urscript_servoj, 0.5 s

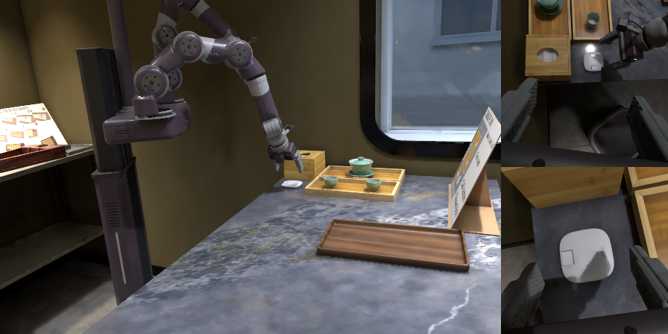R joints -11 52 37 75 109 26 26, 511 -6 84, 29 48 -83, 86 -51 0, 90. L joints 17 4 2 129 52 38 80, 419 184 418, 42 -39 -82, -67 -74 0, 94. Torso joints 783. Base. Camera 298 -1501 503, 4 96 -26, 100 -6 -8
servoj([-0.1914, 0.9111, 0.6474, 1.3099, 1.8993, 0.4578, 0.4596]) # right
rq_move(12) # right
servoj([0.2967, 0.0625, 0.0322, 2.2596, 0.9144, 0.6690, 1.3999]) # left
rq_move(0) # left
set_torso([0.783])
set_base([0.000, 0.000, 0.0000])

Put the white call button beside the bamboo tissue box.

servoj([-0.0565, 0.5512, 0.6142, 1.6716, 1.6823, 0.4895, 0.5491]) # right
rq_move(4) # right
servoj([0.2962, 0.0627, 0.0321, 2.2591, 0.9141, 0.6680, 1.4008]) # left
